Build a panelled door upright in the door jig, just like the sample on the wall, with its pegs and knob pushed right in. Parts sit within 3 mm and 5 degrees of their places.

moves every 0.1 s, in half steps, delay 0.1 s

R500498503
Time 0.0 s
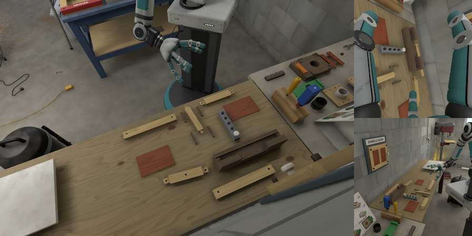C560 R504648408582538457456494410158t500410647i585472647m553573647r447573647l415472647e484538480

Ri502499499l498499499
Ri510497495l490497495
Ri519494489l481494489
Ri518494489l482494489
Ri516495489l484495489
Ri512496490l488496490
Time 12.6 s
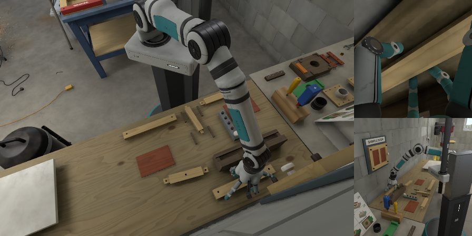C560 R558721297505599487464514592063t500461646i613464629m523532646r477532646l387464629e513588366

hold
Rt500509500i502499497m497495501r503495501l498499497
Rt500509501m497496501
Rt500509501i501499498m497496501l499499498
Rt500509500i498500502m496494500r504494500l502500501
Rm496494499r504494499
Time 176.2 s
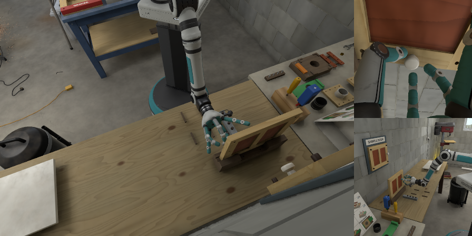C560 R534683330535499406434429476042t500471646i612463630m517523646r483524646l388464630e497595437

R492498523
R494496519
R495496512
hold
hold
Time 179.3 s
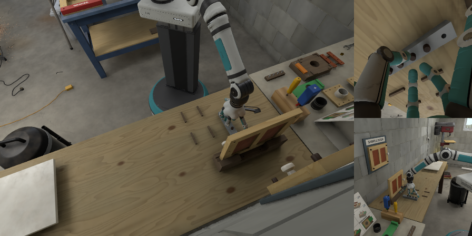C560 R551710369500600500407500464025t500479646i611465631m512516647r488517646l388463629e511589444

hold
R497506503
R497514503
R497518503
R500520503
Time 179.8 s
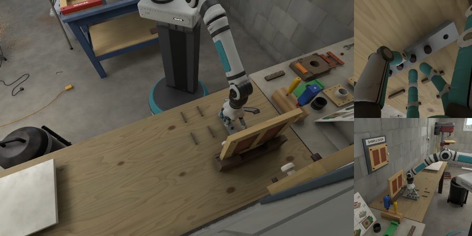C560 R551712369500600500407500464025t500479646i611465631m512516647r488517646l388463629e511591444

R500518503
R500512503
R499504501
hold
hold
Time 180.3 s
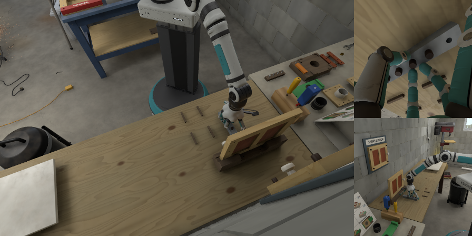C560 R551716369500600500407500464024t500479646i611465631m512516646r488516646l388463629e511594443

Rt500503500i502499498m498498500r502498500
Rt500505500m497496500r503497500
hold
R499500504501500499500t500505500m497496500r503497500
Rt500505500m497496500r503497500
Rr502496500
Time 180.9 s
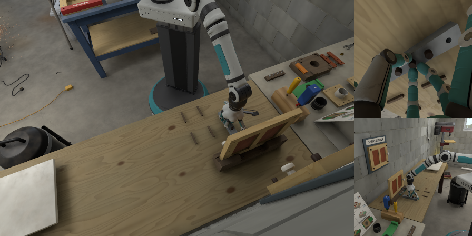C560 R551716369500600500407500464016t500484646i611464631m509513646r490514646l388463629e511594443

Rt500501499m500499500r500499500
Rt500504497i500500499m499498498r501498498l501501501
Rt500506496i498500502m498497497r502497497l505502505
Ri496501504l506502505
Ri496501503m498497498l506502505
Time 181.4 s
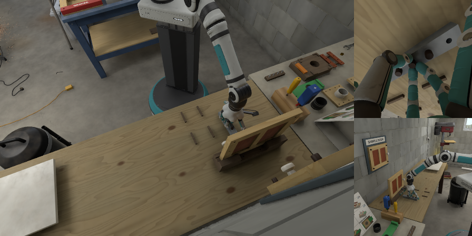C560 R551716369500600500407500464011t500486646i610465632m507510646r492511646l389464630e511594443

Ri496502504r502497498l506502505
Rt500507497i496501503m497496498r503496498l506502505
Rt500507496i497501502l506502504
Ri497501502l506502504
Ri496501503l505502503
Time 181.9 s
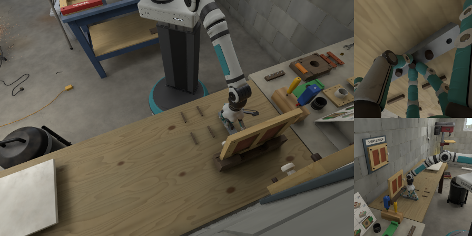C560 R551716369501600500407501464010t500486646i603467638m507510646r492511646l398467638e511594443

R497498503i495502503l507502504
R497494503
R497488503i499500501l506502503
R500480503t500504498i498501501m498498498r502497498l504501502
R500476503
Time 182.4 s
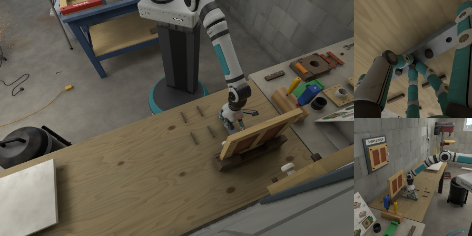C560 R551715369500600501407500464010t500487646i597469642m507510646r492511646l406470643e511593443

R499472504i500500499l500500499
R499470504i500500499l499500499
R500476503i499500500
hold
R499496501
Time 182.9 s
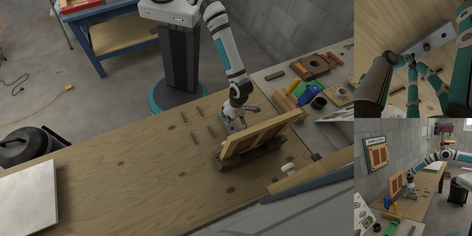C560 R551709369500600500407500464010t500487646i596469642m507510645r492511646l408470643e511588444

hold
hold
R510480501494500495500
R524464498487498488500
R539460493477496481500
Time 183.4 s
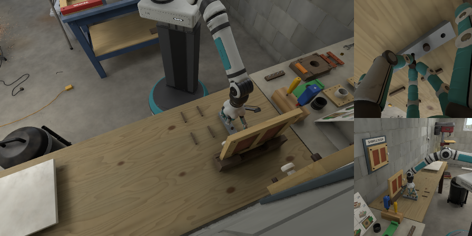C560 R552708369502600499407501464010t500487646i595469642m507510645r492511646l408470643e511586444

R548464490468498476500
R546460491464498474500
R539454493462500476500i498500501m497497498r503496498
R532448492461502477500t500505498i497501502r503496497l501500501
R528446490458502480500t500504498
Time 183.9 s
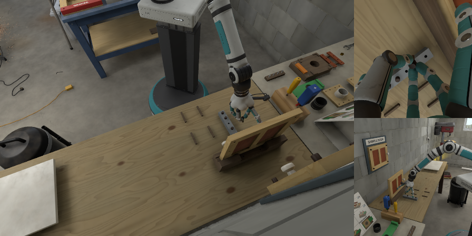C560 R563698366520594474409509460010t500487646i594469642m507510645r492511646l408470643e511571450

R528448493460500482500m497498499r502497498
R532448495460500482500m497497498r503497498
R535444492457502482500t500505498i499500500r503496498l501500501
R541440491453502481500t500504498
R545440493450502481500t500505497i499500500
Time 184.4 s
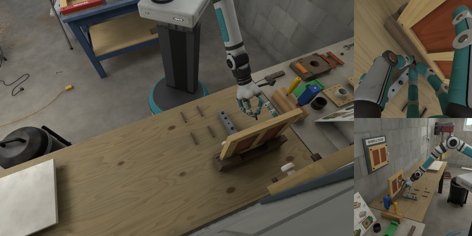C560 R574682361537569438410510458010t500487646i591470644m507510646r492511646l408470644e513562457

R548444493448504482500t500506497i499500501m496496497r504495497
R549446497447506484500
R548446504444508484500t500505497i499501501
R540450513446512485500
R529454516449514488500
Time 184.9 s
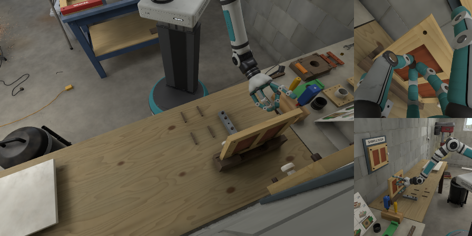C560 R586667359542531415410505457010t500487646i590470645m507510646r492511646l409470645e522567460

R521474501464510491500
R514498483483504495500
R508504483t500504498i499500500m497497498r503496497
Rt500503499r503497498
Ri502499499m498498499l499500499
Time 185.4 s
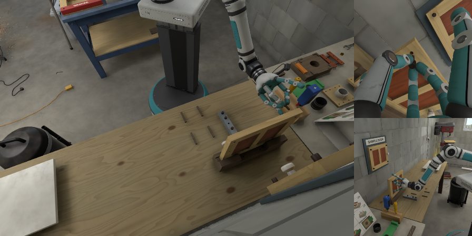C560 R593659357536499407407500464010t500487646i589471645m507510645r492511646l409470645e528577460

Ri503499498
R499498501i504499498l498500499
R500498500504500501500
R501498499509498503500
R504496496506498503500
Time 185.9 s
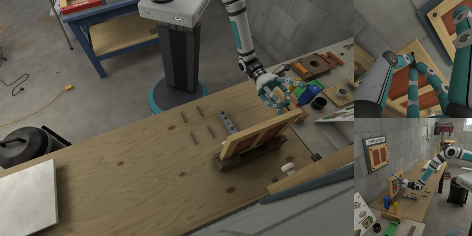C560 R593660357536500407407500464010t500487646i592470644m507510646r492511646l407470644e528577460

R501498493
R501500493i501499499m497498498l499500499
R503498494
R501496496
R500496497
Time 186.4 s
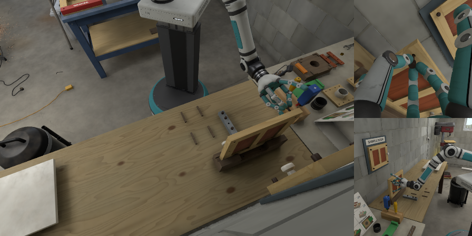C560 R595660355537503407407500463010t500487646i593470643m507510646r492511646l407470643e528577460

R500496497
R500496497
hold
hold
hold
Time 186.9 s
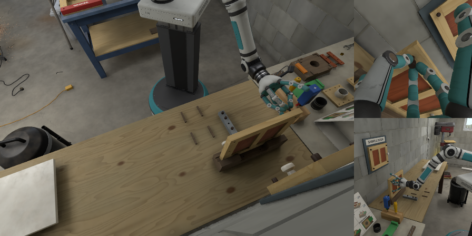C560 R595659354537503407407500463010t500487646i593469643m507510646r492511646l406470643e527578459

R500498497
R501498493
R503498491
R503498491
R503498491
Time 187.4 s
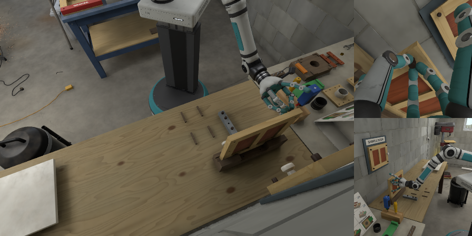C560 R595660352537503407407500463010t500487646i594469643m507510646r492511646l406470643e527579459

R503498494
R503496494
R501496496
hold
R499498501
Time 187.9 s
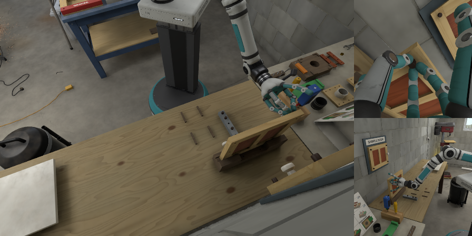C560 R596659350537503407407500463010t500487646i594469643m507510646r492511646l406470643e527580458

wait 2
Rt500502499m499499499r501498499
Rt500501500m500499500r500499500
Rt500499500m500501500r500501500
Rt500499500m500501500r499501500
Rt500499500m500501500r499501500
Rt500498500m501501500r499501500
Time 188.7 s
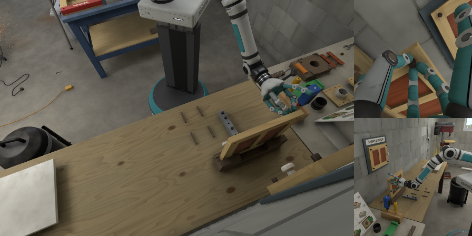C560 R596660350537503407407500463012t500486647i594469643m508511646r492512646l406470643e527581458

Rt500495500i501500499m503505500r497504500l499500499
Rt500494500i510497494m504506500r497504500l490497494
Rt500495500i514496491l488496492
Ri514496491r498502501l488496492
Ri509497493l490496493
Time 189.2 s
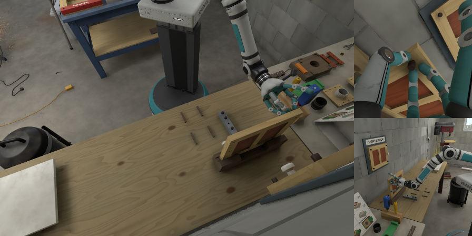C560 R596660350537503407407500463023t500480647i601467638m511516646r489516646l399468639e527581458

Ri507498494m501501501l493497494
R497496506r499501500l494498495
R495496512i503499497
R492498520
R491498524
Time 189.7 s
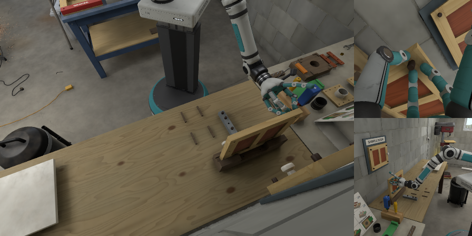C560 R596659350537503407407500463027t500479647i612464630m512518647r488517647l388464630e527580458

R491496524
R491496522
R492498514
R496498507
hold
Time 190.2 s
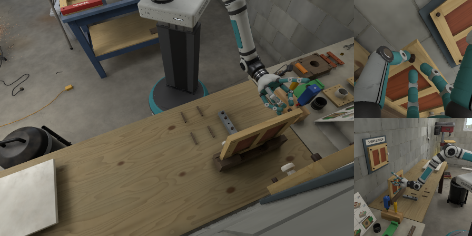C560 R594659356537503407407500463027t500479647i612464629m513518647r487518646l387464629e527577460

hold
R487498496499500499500
R477500490497500497500
R476500488496502499500
R483498489
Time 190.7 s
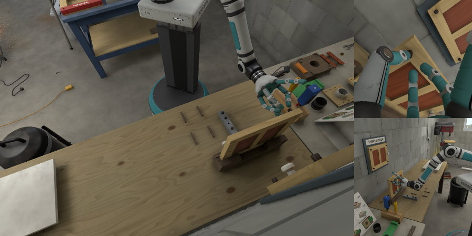C560 R591660354537501407407500463027t500479647i612464629m513518647r487518646l387464629e527577459

R491496492499500499500
R497498494
R501498496
R503498494
R501496496
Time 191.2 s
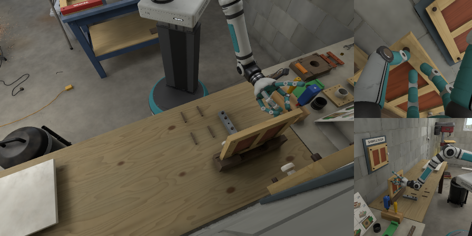C560 R590660351536500407407500464027t500479647i612464629m513518647r487518646l387464629e526578457

R500496497
hold
hold
R496498510
R492498517
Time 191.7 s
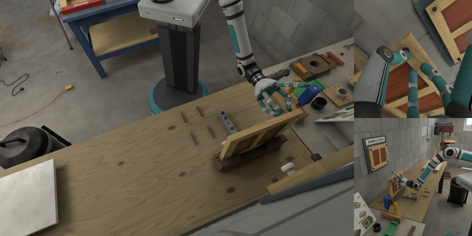C560 R590660351536500407407500464027t500479647i612464629m513518647r487518646l387464629e526579457

R492498523
R492496523
R494496516
hold
hold
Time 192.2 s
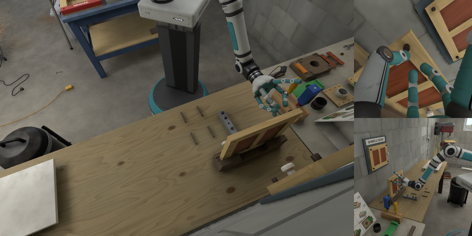C560 R589660355536500407407500464027t500479647i612464629m513518647r487518646l387464629e526576458

hold
R497508494505496515500t500502499m499498499r501499499
R492518488511492532500t500505498i499500501m497496498r502497498l503501502
R484526485517488546500t500501500i501500500m499499500r500499500l500499500
R476532488520482554500t500503499i500500501m498497499r502498499l501500501
R470534494522478556500t500498501i501500500m501501501r500501501l498499498
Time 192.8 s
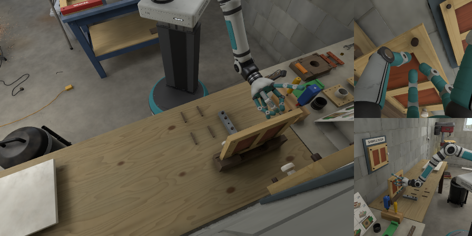C560 R587665352540516409411483458022t500482645i612464629m511515646r488516645l389464631e523573457

R465534500523476557500t500498501
R462536506523474557500r499501501l499500499
R462538508523472554500
R463540507526472546500
R465542506530476541500
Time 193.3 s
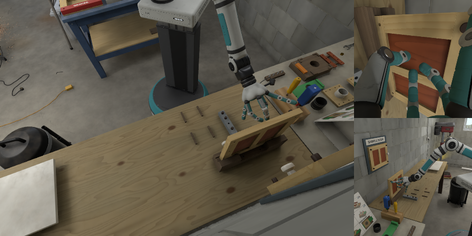C560 R578677353540555427442453433024t500480647i612464630m512516646r488517646l387463629e514566455

R469544507532482533500
R476542511535486524500
R475542509533482526500
R475542509529472530500
R475540509527464533500
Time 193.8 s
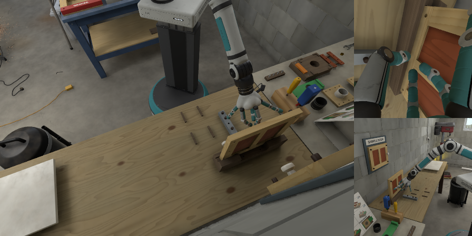C560 R570690355530584455471463412024t500480647i612464630m512516647r488517646l387463629e511571451

R474538511524460533500
R468536514524458533500
R461532516527456533500
R454526517528458532500
R451524520526462527500
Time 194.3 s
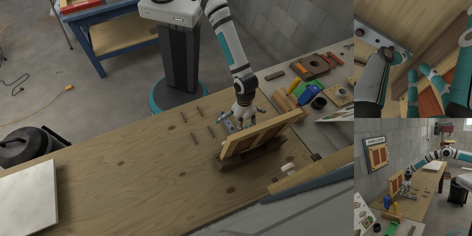C560 R561701358512598486517484403024t500480647i612464630m512516647r488517646l387463629e511587445

R467532515516476518500
R486538509507490507500
R497526506501498501500
hold
hold
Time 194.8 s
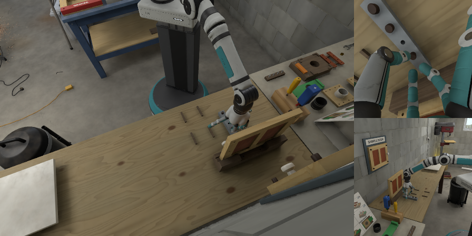C560 R554710361500600501536501407024t500480647i612464630m512516647r488517646l387463629e511601442

hold
R500504506
R500512506
R499518504
R499520504
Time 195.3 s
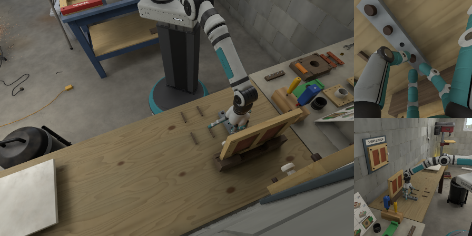C560 R554712361500600500536500407024t500480647i612464630m512516647r488517646l387463629e511602442

R499518504
R499512504
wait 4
R497500503
hold
hold
